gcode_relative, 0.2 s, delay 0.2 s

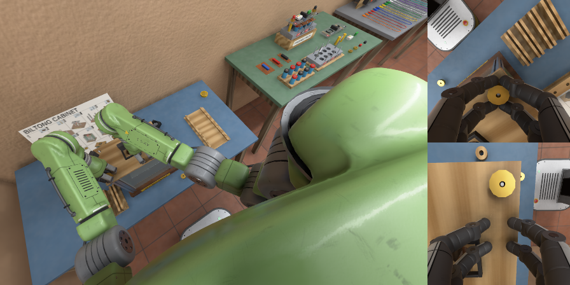R 497 44 1015, -1 0 -100, -100 -2 1, 22, tips 18 -18 147, 18 19 147, -18 18 147, -18 -18 147. L 490 206 1014, 0 1 -100, 64 77 0, 0, tips 19 8 146, 18 -8 146, -18 -8 146, -18 7 146. Base. Camera 88 -35 1672, 39 -27 -88, -56 -83 0

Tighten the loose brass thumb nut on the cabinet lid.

T1 G91 G1 X-1.5 Y-0.4 Z-4.5 A0.0 B0.0 C0.0 S20.7
T2 G91 G1 X-1.0 Y0.0 Z0.2 A0.0 B-0.2 C0.1 S0.0
T2 M100 (thumb) 0.9 0.8 0.0
T2 M100 (index) 0.0 -1.1 0.8
T2 M100 (middle) 0.0 -1.1 1.1
